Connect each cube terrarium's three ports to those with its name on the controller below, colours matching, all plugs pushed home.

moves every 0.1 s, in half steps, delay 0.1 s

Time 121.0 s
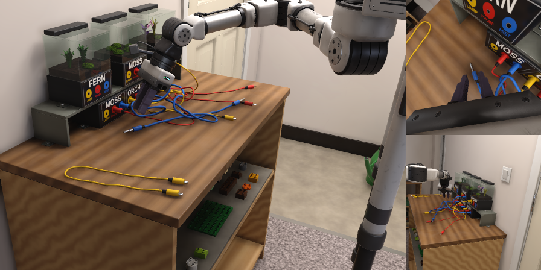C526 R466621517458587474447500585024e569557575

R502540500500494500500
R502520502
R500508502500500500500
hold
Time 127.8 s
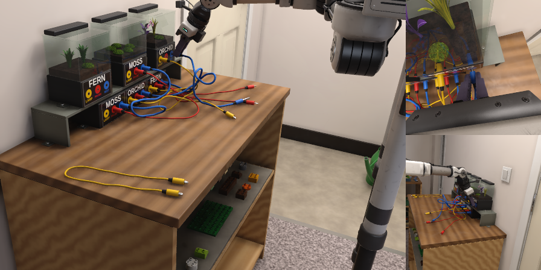C526 R486605608454587520541500591011e601548578

R483498507
R494498503
R500498500
R502498498
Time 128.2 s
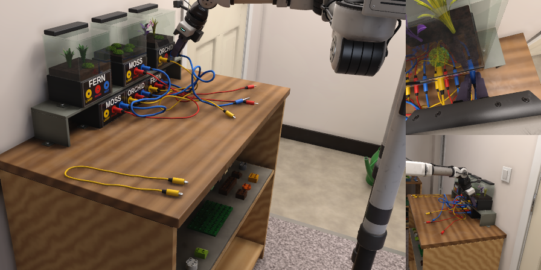C526 R485605608454587520541500591011e599549578

hold
R500498498
hold
hold
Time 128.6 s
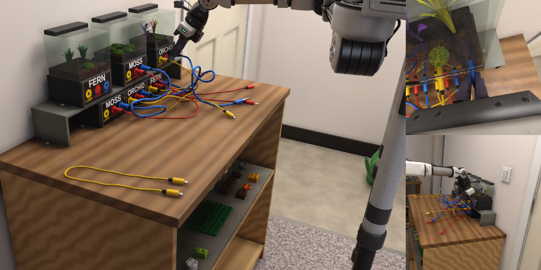C526 R485605608454586521541500591011e600549578

R500498498500500502513
hold
hold
hold
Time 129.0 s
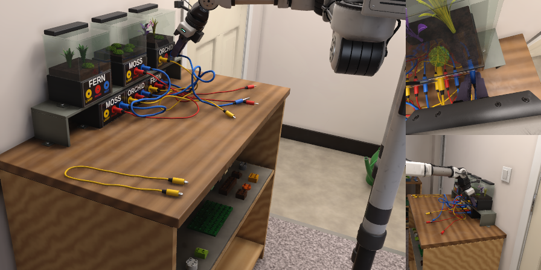C526 R485605608453586521541500591018e601549578

R502500502
hold
R506492497
R514476487e515480495
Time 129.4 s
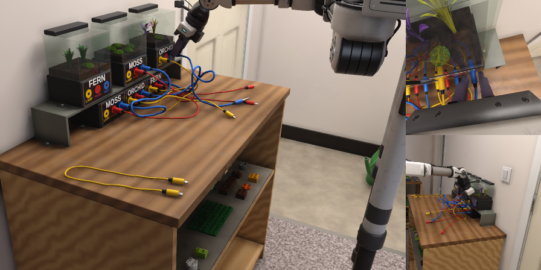C526 R485604608453586521541500591024e601549578

R517466460500496500500e525470492
R517468422500490500500e531470491
R510480395500480498500e525478492
R504488384500466498500e519490495
